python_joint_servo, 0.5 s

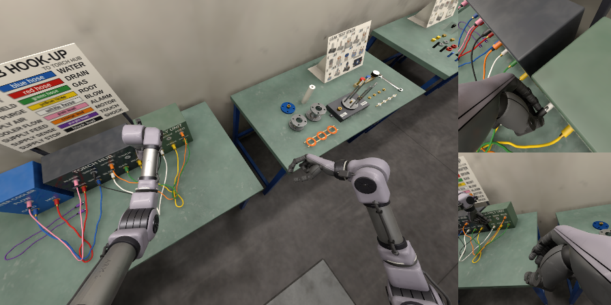R joints 0 42 123 77 -75 28, 421 -242 279, -29 63 -72, 95 27 -15, 23, tips 15 28 125, 22 66 125, 5 66 125, -11 40 66, -27 38 59. L joints 32 7 64 -3 -90 111, 600 363 131, 33 -40 -85, 28 -82 50, 8, tips 16 -33 125, 21 -58 126, 5 -55 125, -12 -43 55, -28 -40 51. Torso joints 632. Base. Head 0 64. Camera 222 0 874, 44 0 -90, 0 -100 0
right.servo_j([-0.001, 0.735, 2.139, 1.341, -1.301, 0.483])
right.gripper.move(0.023)
right.move_thumb(0.015, 0.028, 0.125)
right.move_index(0.022, 0.066, 0.125)
right.move_middle(0.005, 0.066, 0.125)
right.move_ring(-0.011, 0.040, 0.066)
right.move_little(-0.027, 0.038, 0.059)
left.servo_j([0.560, 0.129, 1.124, -0.058, -1.578, 1.931])
left.gripper.move(0.008)
left.move_thumb(0.016, -0.033, 0.125)
left.move_index(0.021, -0.058, 0.126)
left.move_middle(0.005, -0.055, 0.125)
left.move_ring(-0.012, -0.043, 0.055)
left.move_little(-0.028, -0.040, 0.051)
torso.move(0.632)
base.move(0.000, 0.000, 0.000)
head.move(0.000, 1.116)

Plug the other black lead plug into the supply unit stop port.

right.servo_j([0.002, 0.732, 2.137, 1.340, -1.304, 0.483])
right.move_index(0.022, 0.065, 0.125)
right.move_ring(-0.012, 0.040, 0.066)
left.servo_j([0.604, 0.137, 1.049, -0.054, -1.539, 1.925])
left.gripper.move(0.000)
left.move_thumb(0.018, -0.049, 0.120)
left.move_index(0.021, -0.051, 0.123)
left.move_middle(0.005, -0.047, 0.121)
left.move_ring(-0.012, -0.042, 0.056)
left.move_little(-0.027, -0.039, 0.051)
head.move(0.001, 1.116)
